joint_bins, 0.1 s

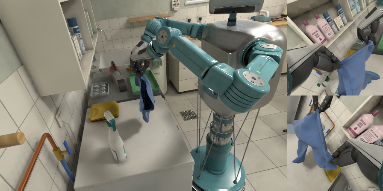R joints 106 43 -87 115 68 -65 52, 501 -93 1181, 13 7 -99, 88 46 15, 0, tips 13 41 125, 22 50 126, 6 53 125. L joints 96 46 -67 108 78 -66 40, 515 107 1238, 9 -28 -96, -87 45 -21, 0, tips 15 -39 125, 22 -49 125, 7 -49 126. Torso joints 373. Base. Camera 578 795 1555, -8 -84 -53, -98 16 -10

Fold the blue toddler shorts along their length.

126 126 128 118 128 131 121 0 128 128 128 128 128 128 128 128 128 127 121 127 117 125 131 124 0 128 128 128 128 128 128 128 128 128 128 128 128 128
